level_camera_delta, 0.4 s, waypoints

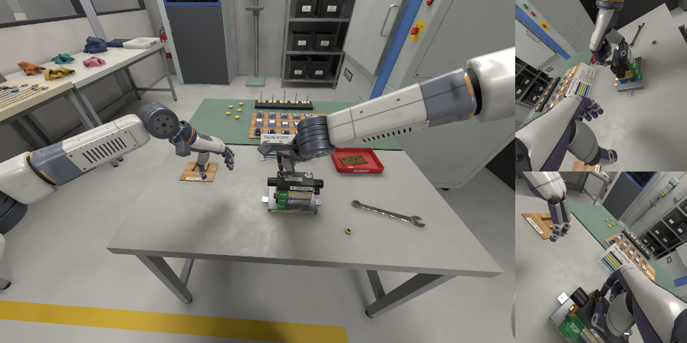R 79 411 431, -1 100 0, -21 0 98, 5, tips 18 32 106, 18 60 109, 7 44 66, -10 42 59, -22 41 54. L -125 404 439, 0 100 0, -85 0 -53, 71, tips 15 -4 125, 21 -89 126, 4 -89 126, -12 -90 122, -28 -92 108. Base. Head -2 43. Camera 533, 0 68 73, 100 0 0

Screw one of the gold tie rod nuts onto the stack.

R501501498500601499495t500501499i501494497m500500500r500500499l500500500 L500500500500501500501t500500500i500500500m500500500r500500500l500500500 B500500500
